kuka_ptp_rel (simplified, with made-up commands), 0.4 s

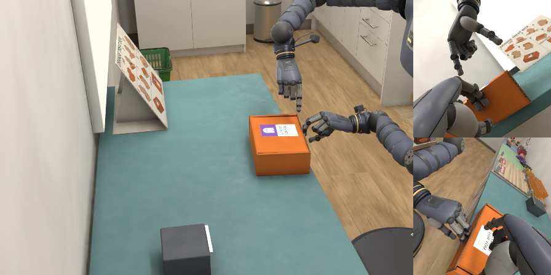R joints 80 46 -93 105 106 -53 -37, 456 -90 144, -8 0 -100, 4 100 0, 71, tips 15 -12 123, 16 105 124, 6 44 74, -9 40 66, -21 39 60. L joints 22 15 -91 101 -65 -87 94, 418 -39 40, 77 -3 -64, -64 3 -77, 21, tips 15 -28 124, 24 -65 125, 6 -64 125, -10 -40 66, -21 -39 60. Torso joints 746. Base. Camera 842 1507 952, -5 -87 -50, -100 8 -4

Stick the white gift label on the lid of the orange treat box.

R: PTP_REL {A1 1.35, A2 10.68, A3 3.60, A4 -0.40, A5 7.48, A6 -7.95, A7 -10.59}
R: GRIP(71.7)
L: PTP_REL {A1 1.50, A2 -0.11, A3 1.54, A4 -1.20, A5 1.71, A6 1.96, A7 0.25}
L: GRIP(23.9)
L: SET_thumb({thumb_x -0.1, thumb_y 2.4, thumb_z 0.0})
L: SET_index({index_x 0.0, index_y -2.5, index_z 0.5})
L: SET_middle({middle_x 0.0, middle_y -2.6, middle_z 0.2})
SET_torso({t1 -1.2})
